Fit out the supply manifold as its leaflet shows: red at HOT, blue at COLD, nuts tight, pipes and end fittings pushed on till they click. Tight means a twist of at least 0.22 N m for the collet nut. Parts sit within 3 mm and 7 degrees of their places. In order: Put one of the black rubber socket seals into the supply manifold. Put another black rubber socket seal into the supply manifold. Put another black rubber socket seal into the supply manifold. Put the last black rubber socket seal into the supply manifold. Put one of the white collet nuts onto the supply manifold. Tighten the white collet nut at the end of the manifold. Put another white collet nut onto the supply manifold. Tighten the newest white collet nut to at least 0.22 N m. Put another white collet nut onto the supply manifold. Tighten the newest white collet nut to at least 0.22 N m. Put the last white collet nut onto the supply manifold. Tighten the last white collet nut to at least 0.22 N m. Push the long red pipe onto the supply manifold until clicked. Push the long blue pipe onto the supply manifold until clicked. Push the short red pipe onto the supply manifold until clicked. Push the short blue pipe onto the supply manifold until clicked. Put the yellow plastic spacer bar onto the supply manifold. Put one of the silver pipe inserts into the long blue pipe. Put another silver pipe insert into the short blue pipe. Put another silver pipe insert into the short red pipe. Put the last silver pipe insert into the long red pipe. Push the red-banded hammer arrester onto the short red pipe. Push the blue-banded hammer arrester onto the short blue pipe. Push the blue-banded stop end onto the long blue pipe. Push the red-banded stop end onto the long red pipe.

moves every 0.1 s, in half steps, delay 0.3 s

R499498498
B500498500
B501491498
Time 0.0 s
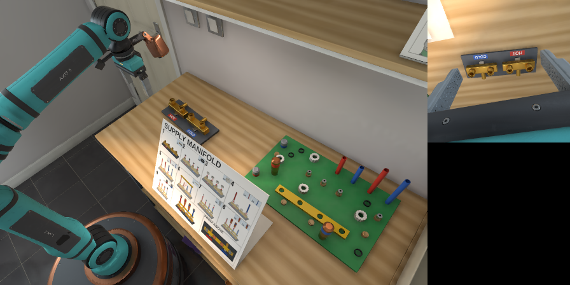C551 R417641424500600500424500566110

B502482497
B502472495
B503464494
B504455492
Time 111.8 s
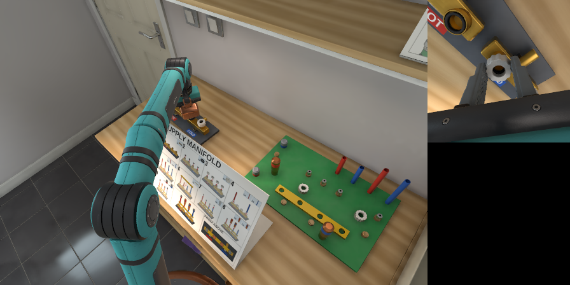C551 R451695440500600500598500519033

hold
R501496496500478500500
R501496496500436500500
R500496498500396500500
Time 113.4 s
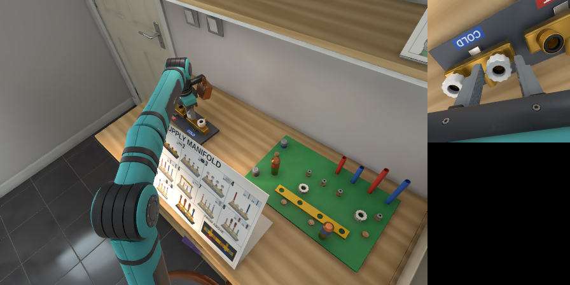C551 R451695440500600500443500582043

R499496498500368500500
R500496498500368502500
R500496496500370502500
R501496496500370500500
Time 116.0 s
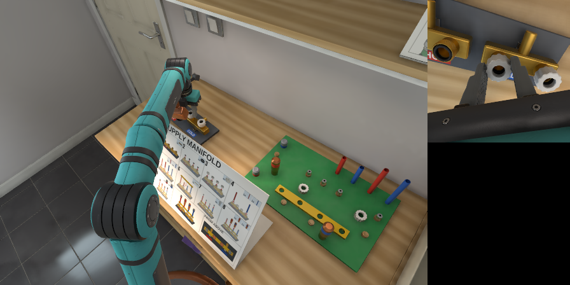C551 R451695440500600500593500464033

R500498497500632500500
R499498497500632500500
R498498498500632500500
R498498498500632500500
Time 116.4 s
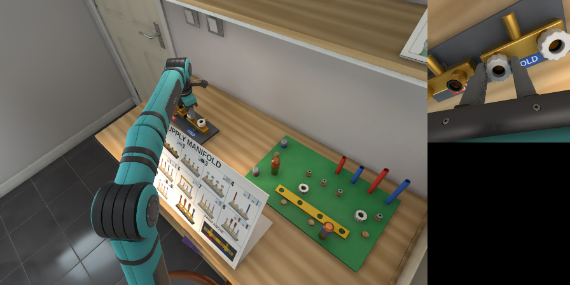C551 R451695440500600500540500408033

R500498498500632500500
R499498498500632500500
R499498498500632500500
R500498497500632500500
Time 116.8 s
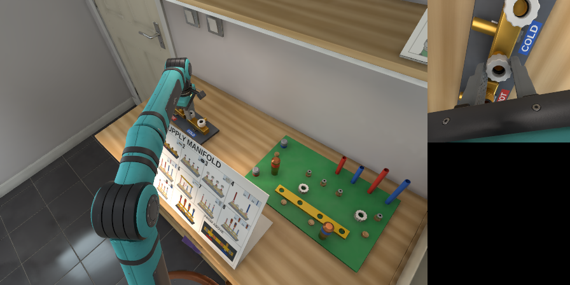C551 R451695440500600500461500408033

R499498497502632501500
R499498497502632501500
R500498498500632500500
R500498498500632500500
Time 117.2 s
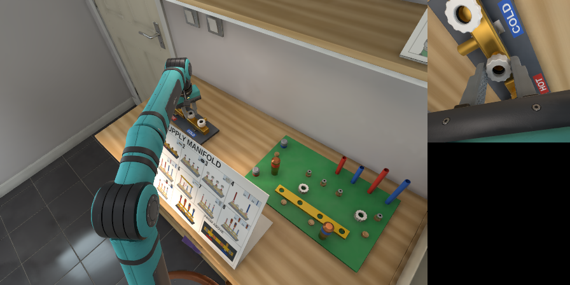C551 R451695440500600500406500465033

R499498498500632500500
R499498498500632500500
R500498497500632500500
R500498497500632500500
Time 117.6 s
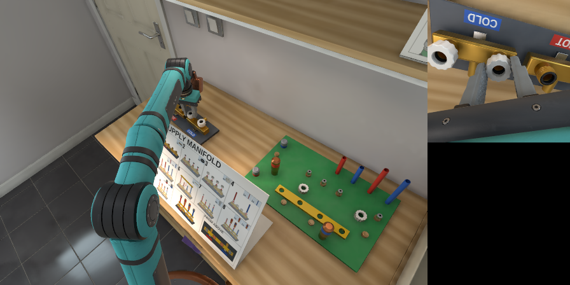C551 R451695440500600500410500545033

R499498497500632500500
R499498498500632500500
R500498498500632500500
R500498498500632500500
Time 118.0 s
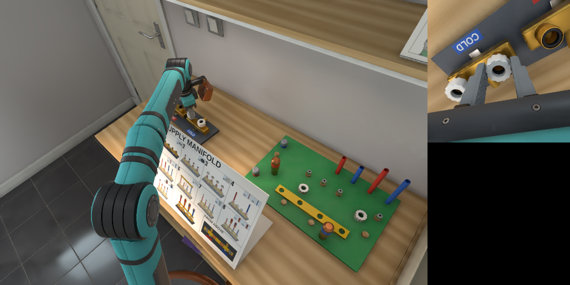C551 R451695440500600500471500596033

R499498498500632500500
R501498497500632500500
R500498497500632500500
R500498497500612500500
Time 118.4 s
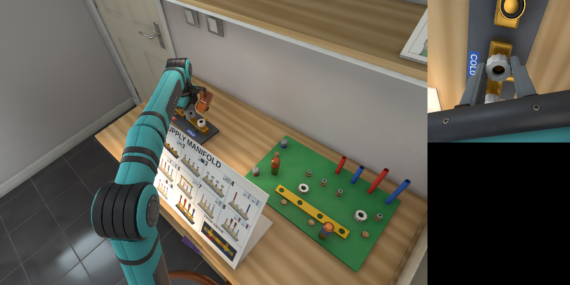C551 R451695440500600500550500587033

R499498497500568500500
R499498498500528500510
hold
hold
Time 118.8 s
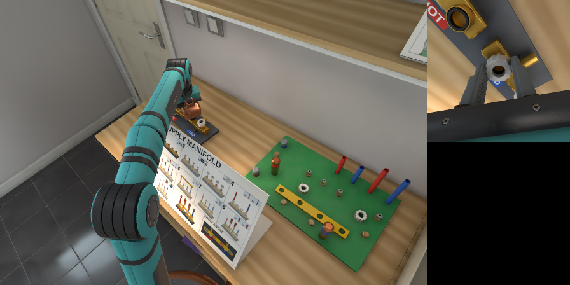C551 R451696440500600500597500525033

hold
R501496496500478500500
R501496496500436500500
R500496498500394500500
